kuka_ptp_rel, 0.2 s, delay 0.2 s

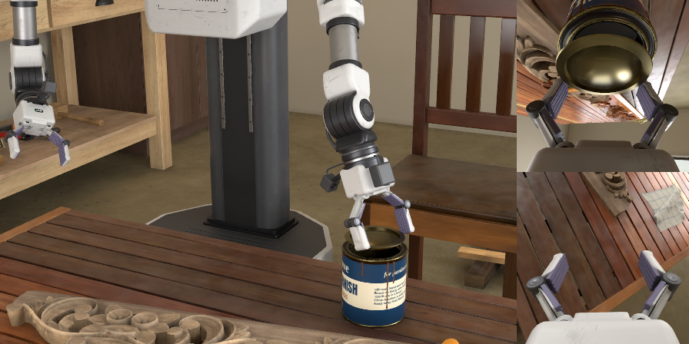R joints 106 -8 103 137 -53 -20, 602 -71 190, 53 59 -60, 85 -42 33, 96. L joints 98 37 59 131 23 -106, 590 677 146, 15 39 -91, -93 37 0, 95. Torso joints 499. Camera 1844 1156 708, -82 -47 -31, -49 87 -2

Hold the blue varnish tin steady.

L: PTP_REL {A1 -0.38, A2 -0.05, A3 -0.01, A4 -0.08, A5 -0.31, A6 0.26}
L: GRIP(88.5)
